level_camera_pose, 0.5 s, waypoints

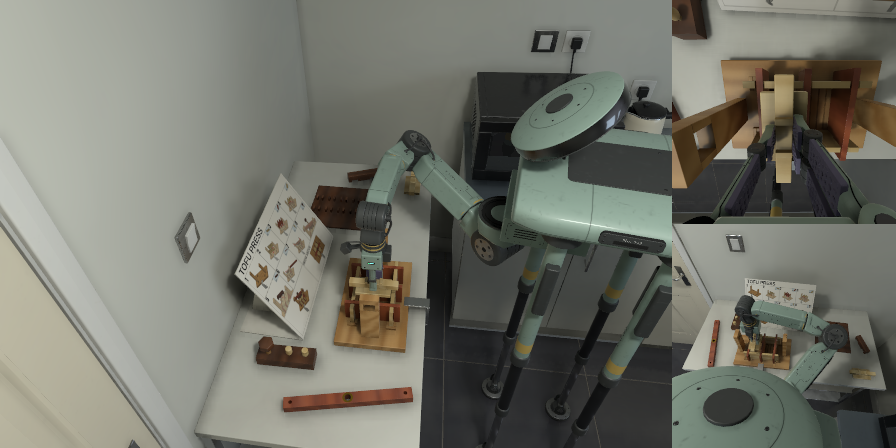R 33 1079 901, 0 100 0, 17 0 99, 19. Base. Camera 1227, -5 69 72, 100 7 0
R508770475500600500517500599019 B500500500

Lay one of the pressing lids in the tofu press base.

R508770475499600500517500599009
